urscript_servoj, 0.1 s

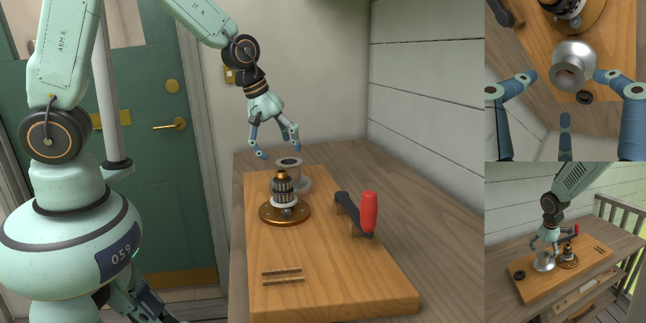R joints -33 12 118 -12 24 -108, 405 263 171, 29 17 -94, -84 52 -16, 87, tips 0 -52 146, 45 25 146, -45 26 146. Torso joints 267. Camera 587 -465 414, -36 87 -34, 93 34 -11
servoj([-0.5739, 0.2095, 2.0508, -0.2067, 0.4265, -1.8799])
rq_move(99)
set_thumb([0.000, -0.052, 0.146])
set_index([0.045, 0.025, 0.146])
set_middle([-0.045, 0.026, 0.146])
set_torso([0.267])

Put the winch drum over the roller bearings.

servoj([-0.5734, 0.2107, 2.0501, -0.1938, 0.4247, -1.8983])
rq_move(98)
